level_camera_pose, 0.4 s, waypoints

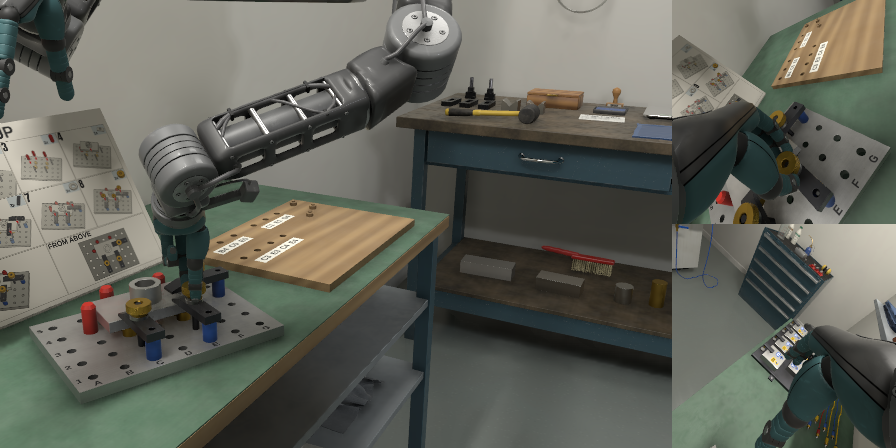R -295 101 669, 0 100 0, -22 0 -97, 96, tips 15 -12 123, 21 106 124, 4 106 125, -13 107 122. L -192 386 867, 0 100 0, 28 0 -96, 26, tips 16 -27 124, 23 -67 125, 6 -67 124, -10 -40 61. Base. Camera 471, 0 32 95, 100 -1 0
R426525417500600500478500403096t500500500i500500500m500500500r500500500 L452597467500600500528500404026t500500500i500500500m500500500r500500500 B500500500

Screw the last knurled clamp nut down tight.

L452596467500600500440500420010t499486496i499507499m500507498r500500497
